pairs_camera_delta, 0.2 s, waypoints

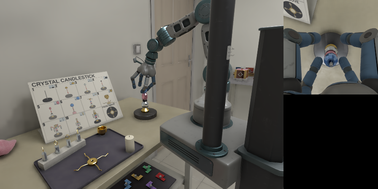R -4 -43 1023, -29 84 46, 94 16 31, 60, tips 0 -40 158, 39 0 157, 0 39 158, -39 0 157. Base. Camera 421, -4 -96 -28

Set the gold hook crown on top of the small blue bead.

position x=+0 y=+0 z=+0 rotation rx=+0.0 ry=-0.3 rz=-0.4 grip=+4 thumb thumb_x=+0 thumb_y=-1 thumb_z=+0 index index_x=+3 index_y=+0 index_z=+0 middle middle_x=+0 middle_y=+2 middle_z=+0 ring ring_x=-3 ring_y=+0 ring_z=+0 | base forward=+0 left=+0 turn_left=+0.0
